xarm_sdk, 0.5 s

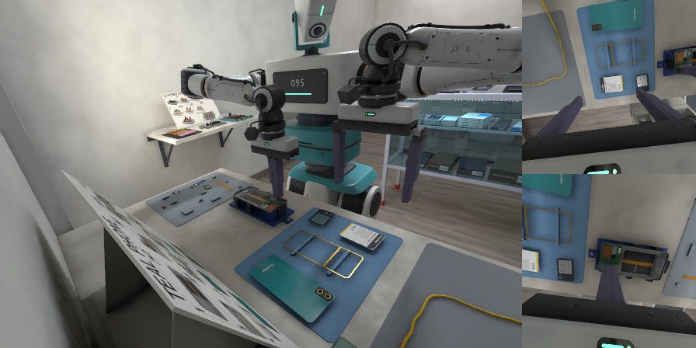R 344 64 58, 0 0 -100, -1 -100 0, 0. L 328 309 142, 0 0 -100, -2 -100 0, 128. Base. Camera 798 489 393, -63 -67 -40, -70 71 -10
right.set_servo_cartesian([344.1, 63.8, 58.4, -179.8, 0.2, -0.4])
right.set_gripper_position(0)
left.set_servo_cartesian([328.3, 309.2, 142.4, 179.9, 0.0, -0.9])
left.set_gripper_position(850)
base.move(0.0, 0.0, 0.0)

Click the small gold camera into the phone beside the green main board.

right.set_servo_cartesian([344.3, 63.6, 50.3, -179.8, 0.2, -0.4])
left.set_servo_cartesian([328.5, 309.0, 142.6, 179.9, 0.0, -0.9])
